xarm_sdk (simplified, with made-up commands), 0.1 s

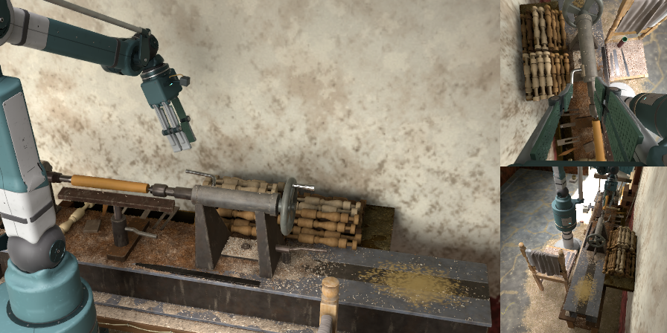R 460 367 381, 31 -22 -92, -58 -82 0, 50. Camera 246 -1465 1274, 19 86 -48, 97 -23 -1
arm.set_servo_cartesian([459.6, 366.8, 380.6, 179.8, -22.4, -35.3])
arm.set_gripper_position(260)

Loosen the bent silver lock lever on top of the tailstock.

arm.set_servo_cartesian([456.1, 405.8, 347.6, 180.7, -20.4, -35.6])
